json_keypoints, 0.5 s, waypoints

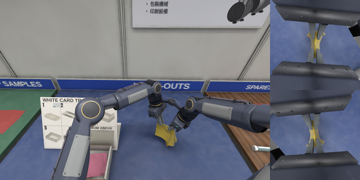R 476 -192 941, 20 28 -94, 80 -61 -1, 8. L 510 -145 941, -21 -27 -94, -79 61 0, 8. Base. Camera 60 -1 1511, 80 0 -61, 0 -100 0
{"right": {"points": [451.7, -225.3, 1054.1, 464.9, -183.5, 941.5, 487.1, -200.4, 941.3]}, "left": {"points": [535.4, -112.9, 1054.0, 499.4, -136.9, 941.2, 521.4, -153.7, 941.2]}, "base": [0.0, 0.0, 0.000]}

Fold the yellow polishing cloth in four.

{"right": {"points": [453.7, -226.3, 1063.5, 465.6, -187.0, 950.1, 486.5, -201.2, 950.1]}, "left": {"points": [531.8, -111.5, 1061.9, 497.5, -139.6, 949.7, 518.3, -153.7, 949.7]}}
